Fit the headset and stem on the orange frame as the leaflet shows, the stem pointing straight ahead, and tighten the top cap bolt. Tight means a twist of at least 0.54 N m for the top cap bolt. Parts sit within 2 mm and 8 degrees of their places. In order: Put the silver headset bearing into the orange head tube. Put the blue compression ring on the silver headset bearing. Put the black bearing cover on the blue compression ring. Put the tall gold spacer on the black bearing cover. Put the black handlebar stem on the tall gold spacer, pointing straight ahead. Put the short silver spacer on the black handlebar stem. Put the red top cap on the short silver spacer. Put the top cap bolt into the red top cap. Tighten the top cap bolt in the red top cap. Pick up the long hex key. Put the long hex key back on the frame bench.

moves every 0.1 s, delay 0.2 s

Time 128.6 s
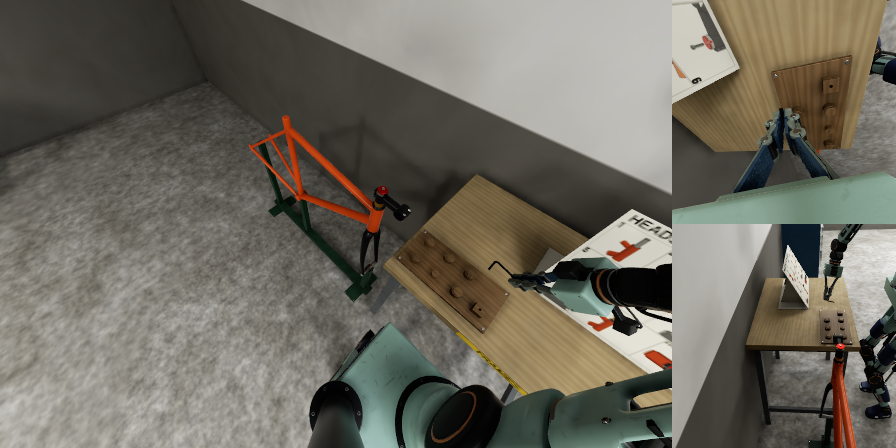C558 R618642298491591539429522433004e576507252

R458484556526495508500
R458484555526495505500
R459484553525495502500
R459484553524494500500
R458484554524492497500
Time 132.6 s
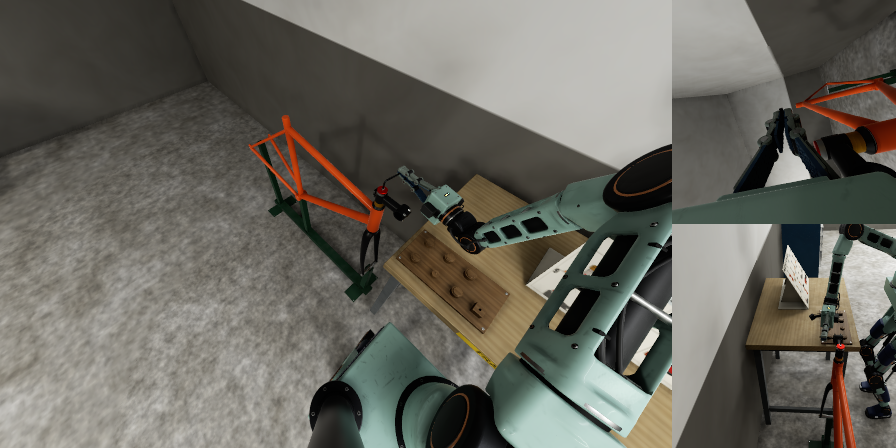C558 R555630379445500584499600500004e596549290

hold
hold
R500501499500501500500
R501501497500504500500
R502500496500506499500
R502500495500506499500
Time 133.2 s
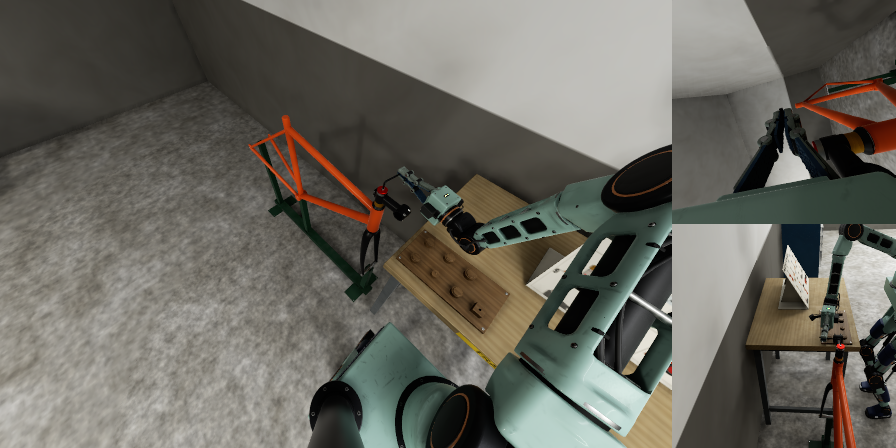C558 R555631379446500584499600500004e596549290

R502501495500506500500
R502501495500506500500
R501501494499506500500
R502501494499506500500
R501501493500506500500
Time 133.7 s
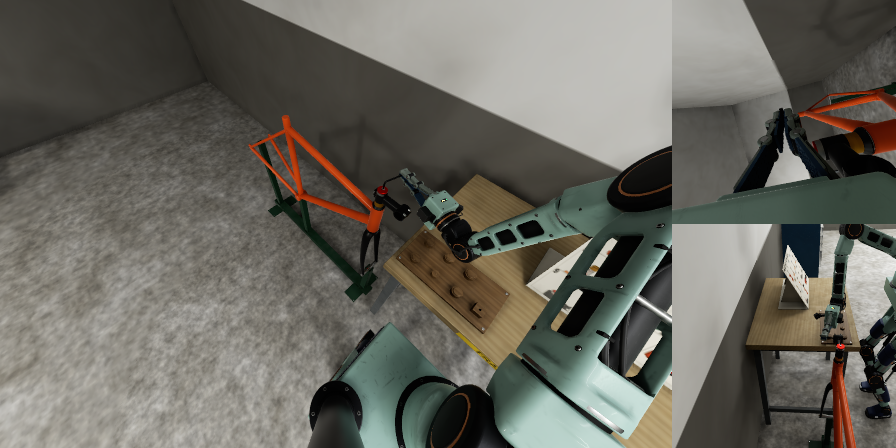C558 R556631377456499590500600501004e596548289

R501501493500507500500
R501501493499506500500
R501501492499506500500
R501502492500506500500
R501502492500506501500
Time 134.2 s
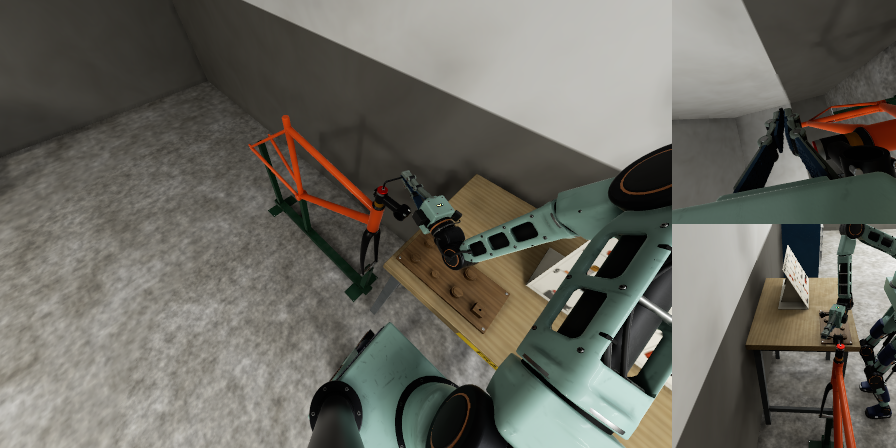C558 R556631375468500595500600500004e596547289

R501502491499506501500
R500501491499506500500
R500501492499504500500
R500502493
hold
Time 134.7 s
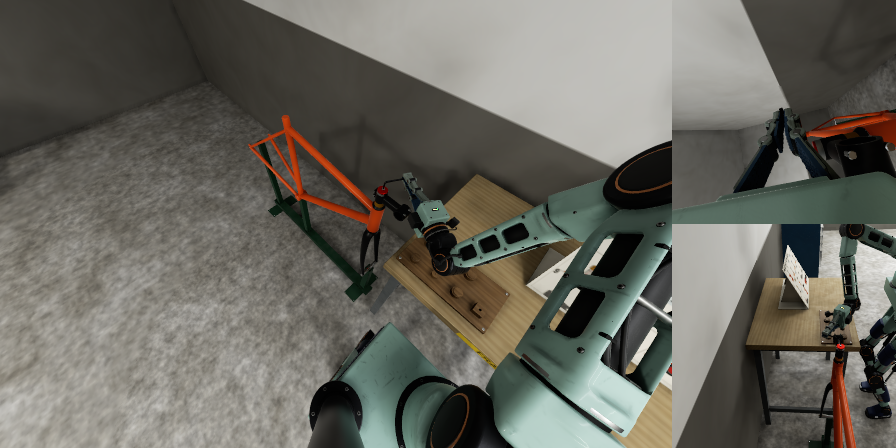C558 R557631373480500598500600500004e595548290

R500502494500500500500
hold
hold
R499501501499495500500
R498501506499491500500
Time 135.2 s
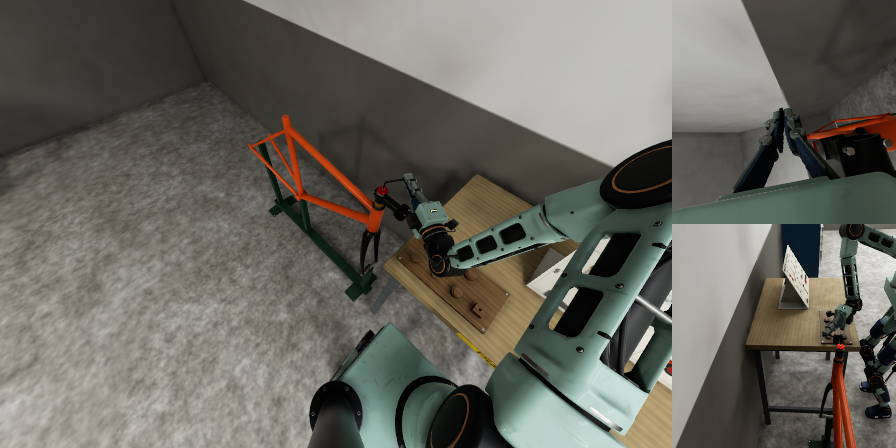C558 R557631372482499598500600501004e595548290

R499501505500493500500
hold
hold
R499500500
R499498501
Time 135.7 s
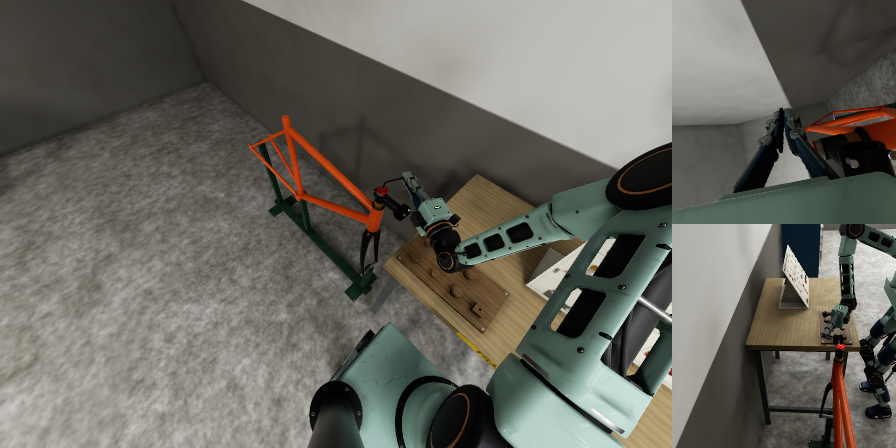C558 R557631374473500596500600500004e595548289

R499497501
R499495500500500500500
R500495500
R500496500
hold
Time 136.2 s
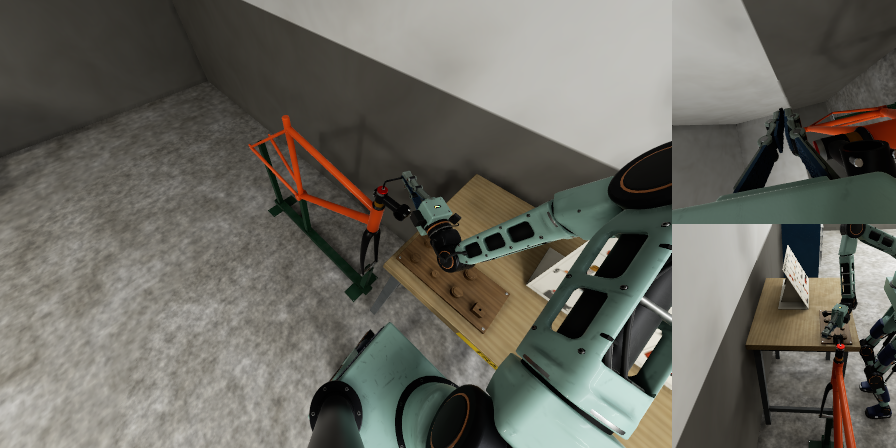C558 R556630374473500596500600500004e595546289

hold
hold
R500494500499498501500
R500487500498496503500
R502480496497493503500
